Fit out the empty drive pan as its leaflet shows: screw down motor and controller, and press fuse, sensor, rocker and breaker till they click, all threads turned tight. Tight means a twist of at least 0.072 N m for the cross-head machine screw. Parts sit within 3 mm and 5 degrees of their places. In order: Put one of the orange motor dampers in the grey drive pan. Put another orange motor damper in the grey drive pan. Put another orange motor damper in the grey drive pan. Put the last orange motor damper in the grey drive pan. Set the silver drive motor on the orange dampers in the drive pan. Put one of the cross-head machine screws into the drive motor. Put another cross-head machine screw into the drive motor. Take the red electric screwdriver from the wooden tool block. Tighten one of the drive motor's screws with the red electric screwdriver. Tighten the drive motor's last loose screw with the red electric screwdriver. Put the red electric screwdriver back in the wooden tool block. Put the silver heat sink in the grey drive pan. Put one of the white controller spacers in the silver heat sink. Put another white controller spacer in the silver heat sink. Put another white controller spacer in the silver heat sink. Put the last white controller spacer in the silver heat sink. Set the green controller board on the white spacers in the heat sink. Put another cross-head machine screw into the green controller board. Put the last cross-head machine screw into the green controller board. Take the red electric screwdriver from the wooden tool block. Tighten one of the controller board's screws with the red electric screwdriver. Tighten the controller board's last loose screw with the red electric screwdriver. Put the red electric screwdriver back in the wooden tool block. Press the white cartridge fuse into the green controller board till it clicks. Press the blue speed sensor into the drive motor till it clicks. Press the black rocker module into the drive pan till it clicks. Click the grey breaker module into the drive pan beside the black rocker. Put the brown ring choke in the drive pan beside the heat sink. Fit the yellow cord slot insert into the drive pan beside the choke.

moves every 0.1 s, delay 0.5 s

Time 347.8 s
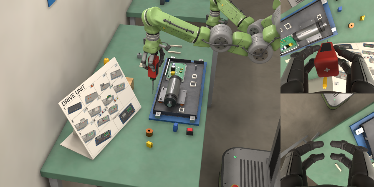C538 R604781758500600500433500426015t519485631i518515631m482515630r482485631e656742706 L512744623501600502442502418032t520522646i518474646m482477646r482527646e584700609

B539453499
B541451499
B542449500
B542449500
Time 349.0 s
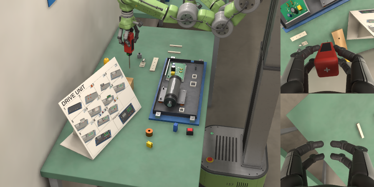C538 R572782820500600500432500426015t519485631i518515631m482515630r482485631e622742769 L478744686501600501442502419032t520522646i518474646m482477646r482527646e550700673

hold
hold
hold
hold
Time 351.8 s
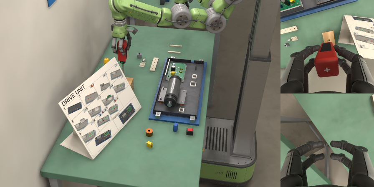C538 R563782837500600500432500427015t519485631i518515631m482515630r482485631e614742785 L473747664502600502458503409032t520522646i518474646m482477646r482527646e547704670

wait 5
L502498501
hold
L501498501
hold
hold
hold
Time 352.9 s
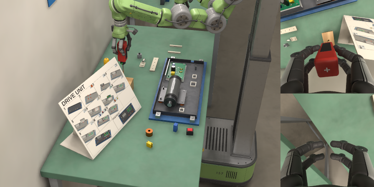C538 R563782837500600500432500427015t519485631i518515631m482515630r482485631e614742785 L474747664502600502458503409032t520522646i518474646m482477646r482527646e547704670

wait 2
L501499500
L500501499499500500500
L499503499498500500500
L499503499
L499503499499500500500
L500503499
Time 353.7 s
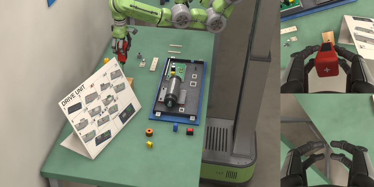C538 R563782837500600500432500427015t519485631i518515631m482515630r482485631e614742785 L473747664502600502458503410032t520522646i518474646m482477646r482527646e547704670

L500503499499500500500
L501503499
L501502500
L502502500
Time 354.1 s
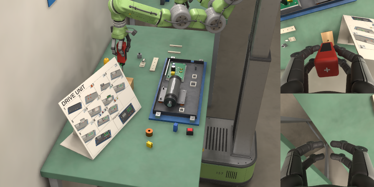C538 R563782837500600500432500427015t519485631i518515631m482515630r482485631e614742785 L472749664502600500458501409032t520522646i518474646m482477646r482527646e546705671

L502501500
hold
hold
L501507500
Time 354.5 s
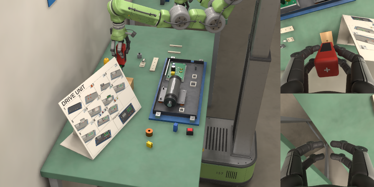C538 R563782837500600500432500427015t519485631i518515631m482515630r482485631e614742785 L472752663503600499458500409032t520522646i518474646m482477646r482527646e546706671

L501516500
L502521500
L502521500
L502519500
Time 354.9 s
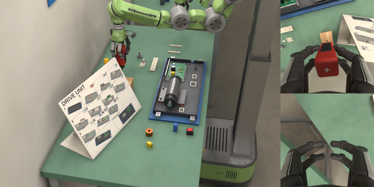C538 R563782837500600500432500427015t519485631i518515631m482515630r482485631e614742785 L472752663503600499458500409032t520522646i518474646m482477646r482527646e546707671

L501515500
L502511500
L502506500
L502502500
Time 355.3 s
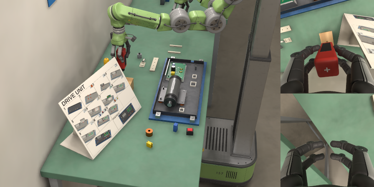C538 R563782837500600500432500427015t519485631i518515631m482515630r482485631e614742785 L472760663503600499458500409032t520522646i518474646m482477646r482527646e546712671

hold
hold
hold
L501499500t499482493i500527490m500526489r500472490
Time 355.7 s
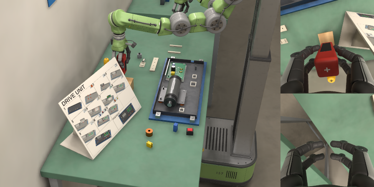C538 R563782837500600500432500427015t519485631i518515631m482515630r482485631e614742785 L472767664503600499458500409032t520522646i518474646m482477646r482527646e547716671

Lt500501500i500501500m500501500r500499500
Li500499500m500499500r500501500
Lt500501500i500499500m500499500r500501500
Lt500501500i500499500m500499500r500501500
Lt500502500i500499500m500498500r500501500
Lt499508500i500494500m500492500r500506500
Li500493500r500507500
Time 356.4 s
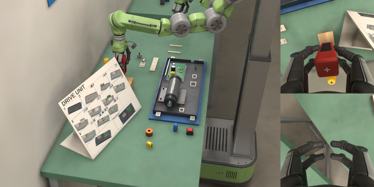C538 R563782837500600500432500427015t519485631i518515631m482515630r482485631e614742785 L472767664502600499458500409035t520524646i518473646m482476646r482528647e547716671

Li500495500r500504500
Li500499500r500499500
Lt500501501i500501500r500498500
hold
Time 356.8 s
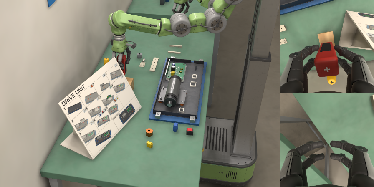C538 R563782837500600500432500427015t519485631i518515631m482515630r482485631e614742785 L472767664503600499458500409042t520528646i518470646m482472647r482531647e547716671

hold
L501493500
L502485500
L502476500
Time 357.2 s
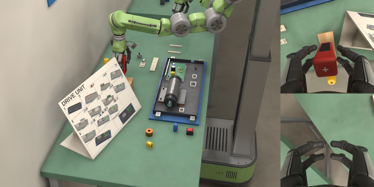C538 R563782837500600500432500427015t519485631i518515631m482515630r482485631e614742785 L472768664503600499458500409052t519533646i518466646m482467646r482534647e547716671

L502469500t500497500i500503500m500503500r500497500
L502460503499501500500t500491500i500508500m500508500r500492500
L504457508498504499500t500487500i500512500m500512500r500488500
L510472525496513497500t500487500i500512500m500512500r500488500
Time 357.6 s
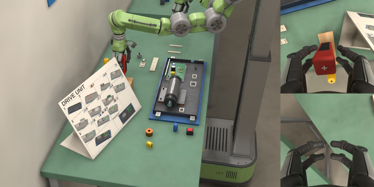C538 R563782837500600500432500427015t519485631i518515631m482515630r482485631e614742785 L472765664502600499458500409052t519534647i518466646m482467646r482534647e547714671

L516493541494522495500t500494500i500511500m500510500r500490500
L518509548493526495500t500495500i500505500m500505500r500495500
L517516548493527495500t500498500i500501500m500501500r500499500
L517522546494528495500t500493498i500506498m500507498r500493498
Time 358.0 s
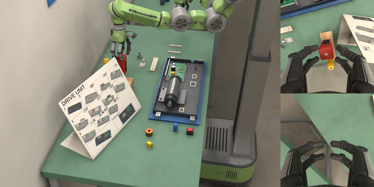C538 R563782837500600500432500427015t519485631i518515631m482515630r482485631e614742785 L473749665502600498455499411037t519525647i518473646m482473647r482527647e546705672

L516524543494528496500t500499500i500502500m500502500r500498500
L516527541494527496500
L515529540495526497500m500498501
L515531539495524497500e511513520
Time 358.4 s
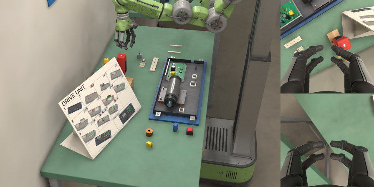C538 R563782837500600500432500427015t519485631i518515631m482515630r482485631e614742785 L480752687506599484423495437019t519517647i518481646m482482647r482518647e551704683

L515533538495522498500e511513519
L515534536496520499500
L516536535497518499500
L516535534498515499500
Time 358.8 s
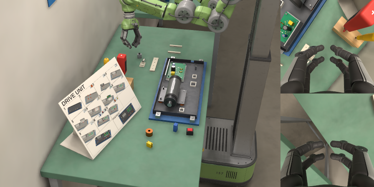C538 R563782837500600500432500427015t519485631i518515631m482515630r482485631e614742785 L486764704503596474404496473016t519516647i518483646m482484647r482516647e556710693

L516535532499513499500
L515532529499510500500
L512526525500506500500
L509518517501504500500
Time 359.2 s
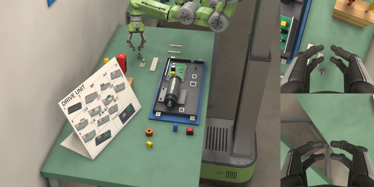C538 R563782837500600500432500426015t519485631i518515631m482515630r482485631e614742785 L492777719498594467400498500016t519516647i518483646m482484647r482516647e561716702

L506511510501502500500
hold
L501500500
hold
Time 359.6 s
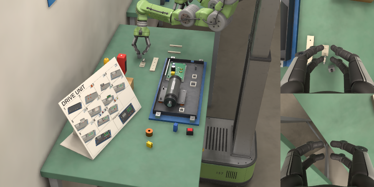C538 R563782837500600500432500427015t519485631i518515631m482515630r482485631e614742785 L498792733494594465401500516016t519516647i518483646m482484647r482516647e563722708

hold
hold
hold
hold
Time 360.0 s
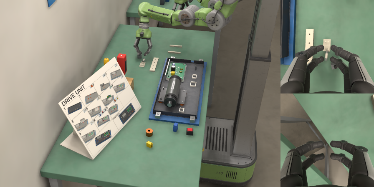C538 R563782837500600500432500427015t519485631i518515631m482515630r482485631e614742785 L499795735494594466401500517016t519516647i518483646m482484647r482516647e563723710

L500500498
hold
L500499498
hold
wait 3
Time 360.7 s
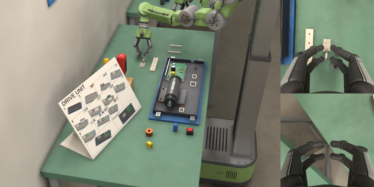C538 R563782837500600500432500427015t519485631i518515631m482515630r482485631e614742785 L499795735494594466401499517016t519516647i518483646m482484647r482516647e563723709

hold
L502505499500504500500
L503512499500507500500
L503520499500505500500
L502525499501503500500
L501521499501501500500
L501514499
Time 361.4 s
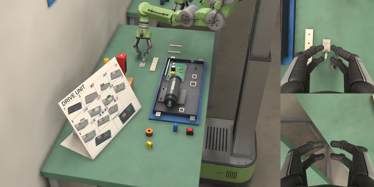C538 R563782837500600500432500427015t519485631i518515631m482515630r482485631e614742785 L498795735493594466402499517016t519516647i518483646m482484647r482516647e563723709

L501507499
hold
Lt500494500i500505500m500505500r500495500
Lr500495500
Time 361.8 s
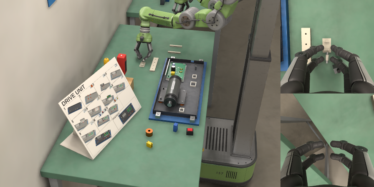C538 R563782837500600500432500427015t519485631i518515631m482515630r482485631e614742785 L499804735492594466403500524016t519516647i518483646m482484647r482516647e563727710

Lt500494500i500505500m500505500
Lt500494500i500505500m500506500r500495500
Lt500494500i500505500r500495500
Li500505500m500506500r500495500
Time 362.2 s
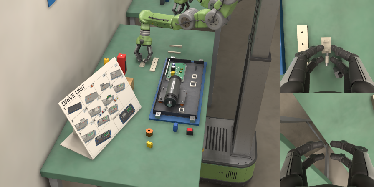C538 R563782837500600500432500427015t519485631i518515631m482515630r482485631e614742785 L499806735491594467403500524016t519516647i518484646m482483646r482516646e563727710

Li500505500m500507499r500495500
Li500505500m500508499r500499500
Lt499495498i500505498m500507497r500495498
Li500505497m500508497r500495497
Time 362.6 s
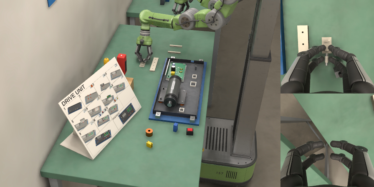C538 R563782837500600500432500427015t519485631i518515631m482515630r482485631e614742785 L499806735492594467403500524001t519507647i518490647m482485647r482510647e563727710

Lt500494497i500506496m500509496r500494497
Li500506497m500509497
hold
Lt500495498
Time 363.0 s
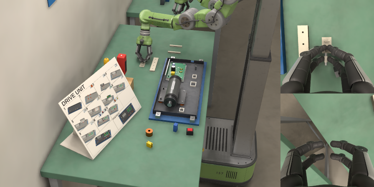C538 R563782837500600500432500427015t519485631i518515631m482515630r482485631e614742785 L499806735492594467403500524000t519506648i518493648m482485648r482508647e563727710

L500500499t500496498i500506498
L500497499
L500492498i500505498
L501486497m500508498r500494498
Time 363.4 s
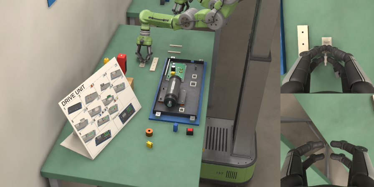C538 R563782837500600500432500427015t519485631i518515631m482515630r482485631e614742785 L499806735492594467403500524000t519504647i518492647m482485647r482506646e563727710

L501487493500499500500
L499491487
L498496483500498500500t500497498
L497498483500497500500
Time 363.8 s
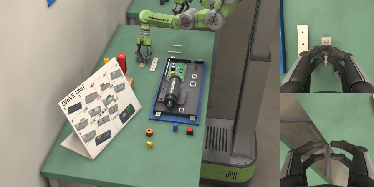C538 R563782838500600500432500427015t519485631i518515631m482515630r482485631e614742785 L499805735492594467403500524000t519504647i518492647m482486647r482507646e563727709

L498500484
L498499486500499500500
L500499490500499500500i500504498
hold
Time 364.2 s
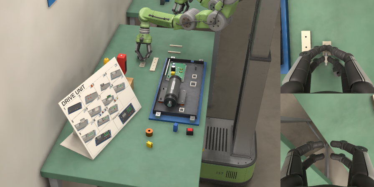C538 R563782837500600500432500427015t519485631i518515631m482515630r482485631e614742785 L498801730492594467403500522000t519504647i518492647m482487647r482508647e565727706

L501499498
hold
hold
hold
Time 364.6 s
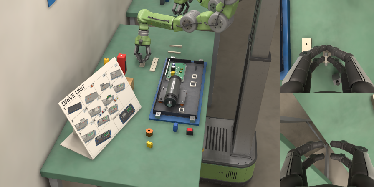C538 R563782837500600500432500427015t519485631i518515631m482515630r482485631e614742785 L497801725493594467402500520000t519505646i518492647m482487647r482508647e565728703

Lt500497498
Li500504498
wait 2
Lt500497499
hold
Li500503499
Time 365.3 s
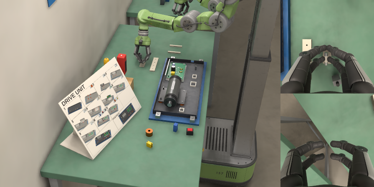C538 R563782837500600500432500427015t519485631i518515631m482515630r482485631e614742785 L497801725493594467402500520000t519505646i518492646m482487647r482508647e565728703

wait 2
L500500499
L499502499500501500500
L499504499
L499505499t500498498
L500505499
L501504499
L501503499
L501501499t500497499
hold
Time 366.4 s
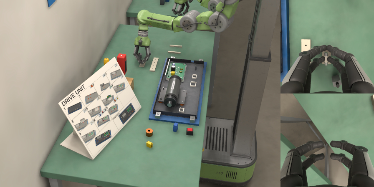C538 R563782837500600500432500427015t519485631i518515631m482515630r482485631e614742785 L497802725493594467402500521000t519505646i518492646m482487647r482508647e564728704

hold
hold
hold
Lt500501500i500500499m500505498r500497498
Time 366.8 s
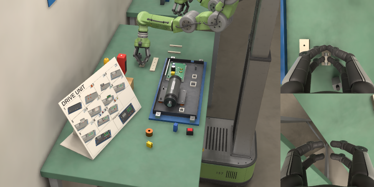C538 R563782837500600500432500427015t519485631i518515631m482515630r482485631e614742785 L497804725493594467402500521000t519505645i518492646m482487647r482508647e564729704

Lt500508501i500494500m500501499r500503499
Lt500512501i500490501m500499500r500507500
Li500492501m500498499
Lr500505500
Lt500501500i500499500r500502500
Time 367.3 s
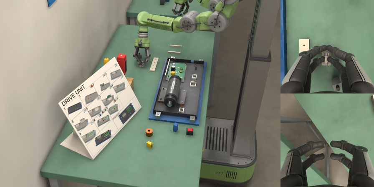C538 R563782837500600500432500427015t519485631i518515631m482515630r482485631e614742785 L497804725493594467402500521000t519505646i518492646m482487647r482508647e564729704

hold
Lt500499500i500501500
hold
Lt500499500
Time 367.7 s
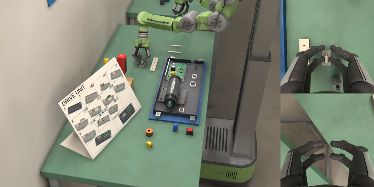C538 R563782837500600500432500427015t519485631i518515631m482515630r482485631e614742785 L497804725493594467402500521017t519517647i518483647m482485646r482514647e564729704

hold
Rt500493506i500507506m500507506r500493506 Lt500499500i500501500
Rt500475516i500525516m500525516r500475516
Rt500460517i500540517m500540517r500460517
Rt500456509i500546509m500546509r500454509
Rt500466500i500532501m500532501r500467501
Ri500521498m500521498r500480498
Rt500492498r500491498
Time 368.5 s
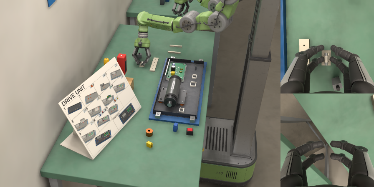C538 R563782837500600500432500427023t519480635i518519634m482519634r482481634e614742785 L497804725493594467402500521015t519515647i518484647m482485646r482515647e564729704

hold
hold
hold
R497500493500499500500t500506500i500497500m500497500r500503500 L501493499
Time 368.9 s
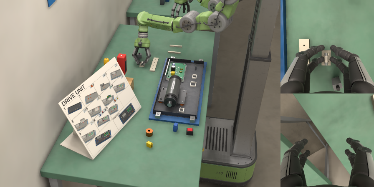C538 R563782837500600500432500427125t519429647i518570647m482570647r482430648e614742785 L497804725493594467402500521014t519515647i518485647m482485646r482515647e564729704

R491501486500497500500t500512500i500491500m500491500r500508500 L501485498
R485502477501495500500t500512500i500488500m500488500r500512500 L501478492501499500500
R480502468501493501500t500509500i500490499m500490499r500511500 L501475482502496500500e503491489
R477502462501492501500t500506500i500490499m500490499r500511500 L502478466503492499500
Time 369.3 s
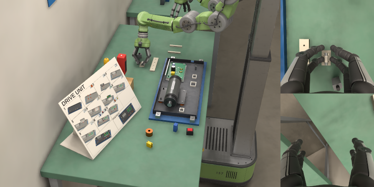C538 R563782837500600500432500427126t519426646i518575647m482575647r482426647e614742785 L497804725493594467402500521014t519515647i518485647m482485646r482515647e564729704

R475502459501492502500t500505500i500489500m500489500r500511500 L503484452504489498500
R474503458501492502500t500504500i500488500m500488500r500511500 L504490446505487499500
R474503458501492502500t500505500i500488500m500488500r500511500 L504491444505487500500
R475503459500492502500t500507500i500489500m500488500r500511500 L505491445505487500500
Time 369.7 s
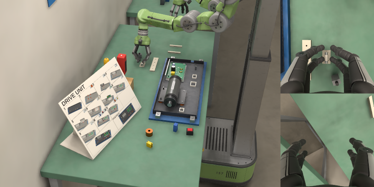C538 R558783830500600501436501423109t519438647i518564647m482564647r482437647e614743782 L497797723493594468402499520014t519515647i518485647m482485646r482515647e566726701

R475504459500492502500t500508500i500488500m500488500r500511500 L505491445505487500500
R475504459500493503500t500508500i500488500m500488500r500512500 L505491445505487500500
R475504459500494503500t500509500i500488500m500489500r500512500 L505491445505486500500
R475503459500494503500t500509500i500495500m500495500r500505500 L504491446505486501500
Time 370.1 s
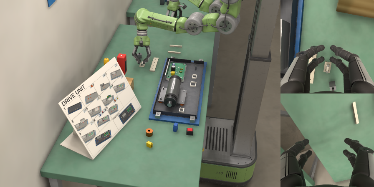C538 R546784813499600503446502416089t519445647i518550647m482550647r482450647e613745778 L498791703499597474400499503014t519515647i518485647m482485646r482515647e571727689

R475504459500493503500t500510500i500495500m500495500r500505500 L503490446505487501500
R476504459500494502500t500507500i500499500m500499500r500501500 L502490445505487502500e498494482
R476504459500494502500t500503500i500492499m500492499r500508499 L501490446505486502500e495493481
R475504459500494503500t500502500i500499500m500499500r500502500e490502495 L499492446504485502500e491494480
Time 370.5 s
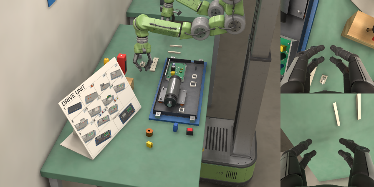C538 R535786795496600504456502410066t519455647i518536647m482536647r482463647e609747776 L500787679502599483401499483014t519515647i518485647m482485646r482515647e575727679

R475504460500495503500i500498500m500498500r500502500 L496493447504486502500
R475504460500495502500t500507499i500494499m500494499r500506499 L494495452503488502500
R475504459499495502500t500502500i500501500m500501500r500498500 L493499459502491502500
R476504460499496502500t500502500 L493501471501494501500
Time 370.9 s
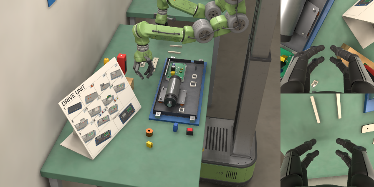C538 R522789774492600505466502406049t519465647i518530647m482530647r482470647e602747773 L501782653502600494408500461014t519515647i518485647m482485646r482515647e575725671

R476504460500496502500 L495501484500496501500
R476504460500496502500r500498500 L499500494
R476504462499497502500 L501498499
R479504467499498502500i500501500m500501500
